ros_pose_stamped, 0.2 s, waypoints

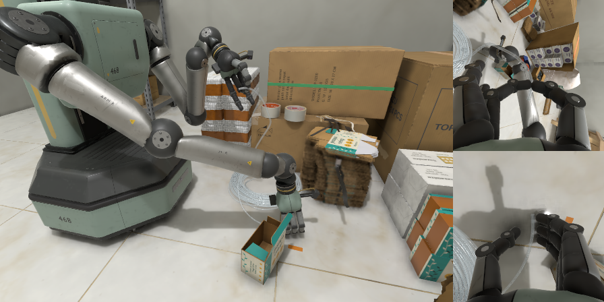R 684 -43 23, 21 0 -98, 24 -97 6, 26, tips 0 -22 145, 23 21 147, 0 21 147, -23 21 147. L 513 41 455, 65 -50 -58, 20 -62 76, 0, tips 0 13 130, 23 -78 145, 0 -2 132, -23 -78 145. Camera 627 -646 603, -24 86 -46, 97 25 -3
right_pose: {position: {x: 0.6844, y: -0.0433, z: 0.0226}, orientation: {x: 0.987, y: 0.121, z: 0.105, w: 0.015}}
right_gripper: {position: 0.0258}
right_thumb: {thumb_x: 0.0000, thumb_y: -0.0224, thumb_z: 0.1448}
right_index: {index_x: 0.0230, index_y: 0.0209, index_z: 0.1468}
right_middle: {middle_x: 0.0000, middle_y: 0.0211, middle_z: 0.1466}
right_ring: {ring_x: -0.0230, ring_y: 0.0209, ring_z: 0.1468}
left_pose: {position: {x: 0.5135, y: 0.0411, z: 0.4554}, orientation: {x: 0.855, y: 0.238, z: 0.277, w: 0.368}}
left_gripper: {position: 0.0000}
left_thumb: {thumb_x: 0.0000, thumb_y: 0.0134, thumb_z: 0.1302}
left_index: {index_x: 0.0230, index_y: -0.0780, index_z: 0.1447}
left_middle: {middle_x: 0.0000, middle_y: -0.0023, middle_z: 0.1321}
left_ring: {ring_x: -0.0230, ring_y: -0.0784, ring_z: 0.1445}

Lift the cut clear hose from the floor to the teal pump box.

right_pose: {position: {x: 0.6848, y: -0.0452, z: 0.0224}, orientation: {x: 0.987, y: 0.121, z: 0.105, w: 0.015}}
right_gripper: {position: 0.0191}
right_thumb: {thumb_x: 0.0000, thumb_y: -0.0184, thumb_z: 0.1448}
right_index: {index_x: 0.0230, index_y: 0.0159, index_z: 0.1468}
right_middle: {middle_x: 0.0000, middle_y: 0.0166, middle_z: 0.1466}
right_ring: {ring_x: -0.0230, ring_y: 0.0159, ring_z: 0.1468}
left_pose: {position: {x: 0.5133, y: 0.0409, z: 0.4555}, orientation: {x: 0.855, y: 0.238, z: 0.277, w: 0.368}}
left_thumb: {thumb_x: 0.0000, thumb_y: 0.0060, thumb_z: 0.1258}
left_index: {index_x: 0.0230, index_y: -0.0785, index_z: 0.1446}
left_middle: {middle_x: 0.0000, middle_y: 0.0096, middle_z: 0.1241}
left_ring: {ring_x: -0.0230, ring_y: -0.0787, ring_z: 0.1444}
